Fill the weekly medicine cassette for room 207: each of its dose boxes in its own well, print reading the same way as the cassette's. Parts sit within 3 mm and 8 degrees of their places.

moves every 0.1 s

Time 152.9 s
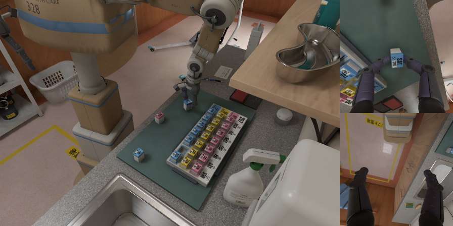C545 R378593398500600500593500464126t500426646i500574647e329516418 L524667433494599513458486590021t500520645i500481646e535550399

L495461473500534500500
L493465463500546500500
L492478458499553500500
L491490457500556500500
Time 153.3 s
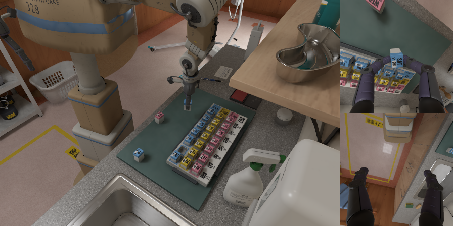C545 R378593397500600500593500464126t500426646i500574647e329516418 L521655416503599514523486596021t500519645i500481646e519540379

L492496457500556500500
L493499458500555501500
L492499457500556501500e465494481
L492499457500555500500e466495484
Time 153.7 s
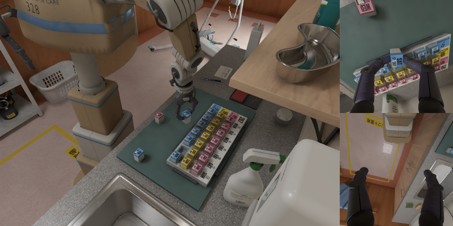C545 R378593398500600500593500464126t500426646i500574647e330515418 L518655398512599508586486550021t500519645i500481646e503537368

L493498456499555500500e455503481
L493498458499555500500e442516479
L493498459499555500500e438526482
L493499463499549500500e454522491
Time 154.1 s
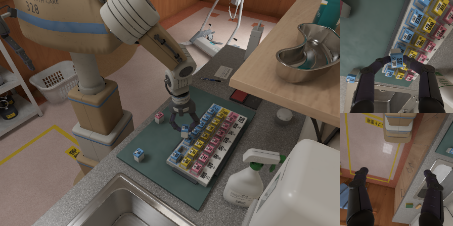C545 R378592397500600500593500464126t500426646i500574647e330515418 L516655380514599497596486475021t500519645i500481646e481541361

L494501468499542500500e473516496
L497508480499528500500e484518498
L498514490499514500500e488522499
L499516497500505500500e490525501
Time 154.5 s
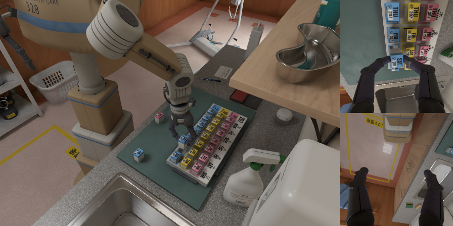C545 R378593398500600500593500464126t500426646i500574647e330515418 L514660371512599492581486443021t500519645i500481646e472550360

L499513501500501500500e492520501
L499506502
hold
hold
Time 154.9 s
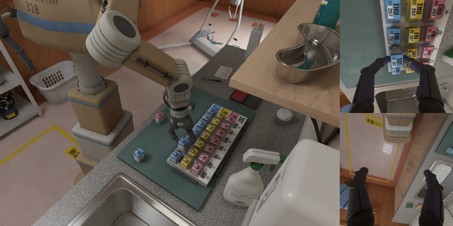C545 R378593397500600500593500464126t500426646i500574647e330515418 L514663371512599492581486443021t500519645i500481646e470555360

hold
hold
L500498501
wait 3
L500503501500501500500
L499507501e496513502
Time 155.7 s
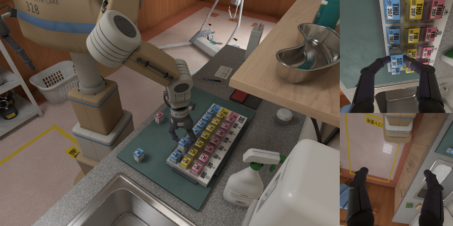C545 R378593398500600500593500464126t500426646i500574647e330515418 L514663371511599492581486443021t500519645i500481646e470555360

L499508502e492516502
L498507501e491514502
L499510501e492519504
L500512502e492521505
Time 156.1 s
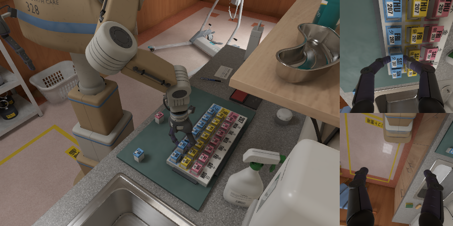C545 R378593397500600500593500464126t500426646i500574647e330515418 L514668371511599492581486443021t500519645i500481646e467562361

L499508502e494515504
L499502501
hold
hold
Lt500496499i500506499
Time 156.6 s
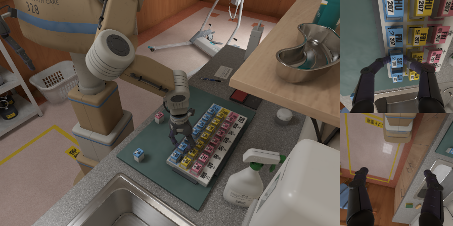C545 R378593398500600500593500464126t500426646i500574647e330515418 L514670371511599492581486443021t500519645i500481646e466566362

L499498502t500501500i500501500e495506502
Lt500502500i500498500e493507502
L498497503t500504500i500496500
L497492503t500510500i500489500
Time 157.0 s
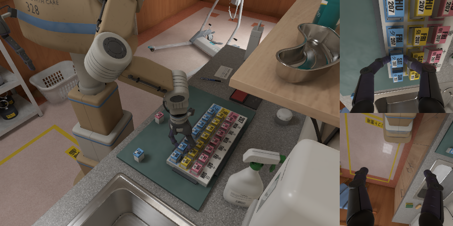C545 R378593397500600500593500464126t500426646i500574647e330516418 L514670371511599492581486443026t500522646i500479646e464568363

L497484503t500523500i500477500
L497471502t500521500i500478500
L496458502t500515500
L489452503501500502500t500508500
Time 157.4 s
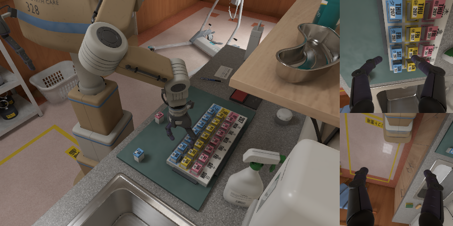C545 R378593398500600500593500464126t500426646i500574647e330516418 L512659372512599492581486443070t500544646i500457647e463560361

L478451503502500504500t500502500
L465460505504500506500
L457471506505500507500
L461484506505500506500
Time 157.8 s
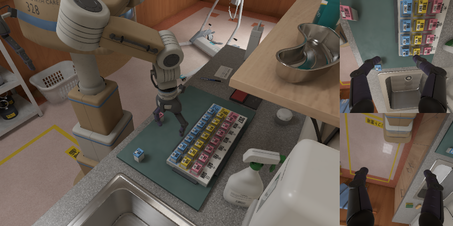C545 R378593398500600500593500464126t500426646i500574647e330516418 L500643373505600496581494442075t500547646i500455647e454544361

L472493505504500505500
L485498503
hold
hold
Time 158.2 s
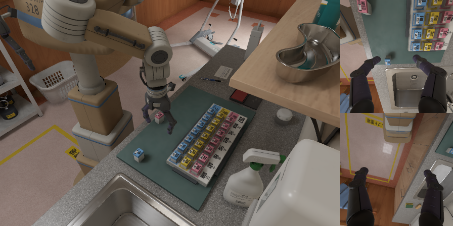C545 R378593397500600500593500464126t500426646i500574647e330516418 L492642374501600500582499442075t500547646i500455647e449542363

hold
hold
hold
hold
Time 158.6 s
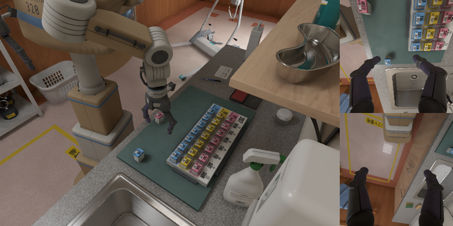C545 R378593398500600500593500464126t500426646i500574647e330516418 L492642374500600500582500442075t500547646i500455647e449542363

hold
hold
hold
hold
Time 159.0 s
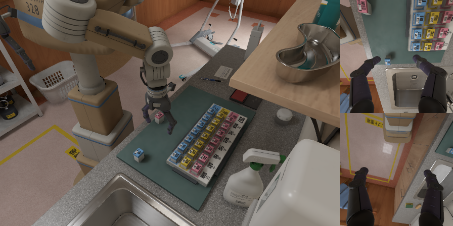C545 R378593397500600500593500464126t500426646i500574647e330516418 L492642374500600500582500442075t500547646i500455647e449542363

hold
hold
hold
hold
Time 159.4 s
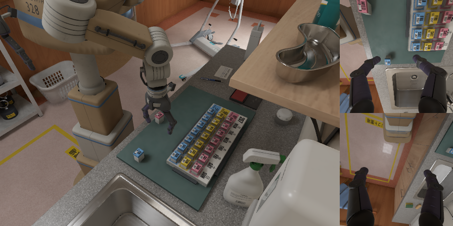C545 R378593398500600500593500464126t500426646i500574647e330516418 L492642374500600500582500442075t500547646i500455647e449542363

done
